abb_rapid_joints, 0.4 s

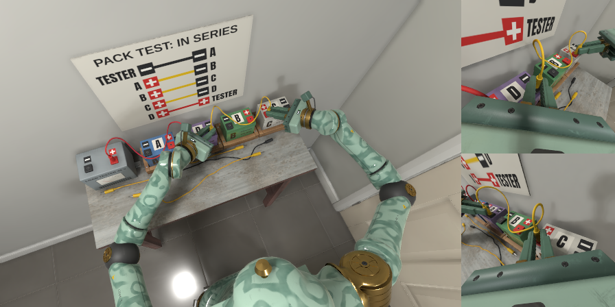R joints 62 61 -41 96 -96 45 -39, 664 -288 133, 69 60 -41, 66 -75 1, 11. L joints 73 15 -52 88 -143 57 -13, 667 -62 134, 54 -73 -42, -80 -59 -1, 11. Torso joints 195. Base. Camera 255 54 922, 36 -17 -92, -36 -93 4
T_ROB_R: MoveAbsJ [61.8,60.8,-40.9,95.6,-96.0,44.9,-38.8], vmax, fine, tool0;
T_ROB_R: g_MoveTo 10.7;
T_ROB_L: MoveAbsJ [72.9,14.7,-52.1,88.4,-142.8,56.6,-13.0], vmax, fine, tool0;
T_ROB_L: g_MoveTo 10.7;
Set_torso [194.9];
Set_base [0.0,0.0,0.0];

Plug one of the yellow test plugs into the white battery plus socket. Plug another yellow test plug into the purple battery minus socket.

T_ROB_R: MoveAbsJ [62.2,60.7,-41.1,95.5,-95.9,46.0,-39.1], vmax, fine, tool0;
T_ROB_R: g_MoveTo 0.0;
T_ROB_L: MoveAbsJ [73.4,14.6,-52.5,88.1,-142.6,57.8,-12.8], vmax, fine, tool0;
T_ROB_L: g_MoveTo 0.0;
Set_torso [193.0];
Set_base [-0.1,0.0,0.0];
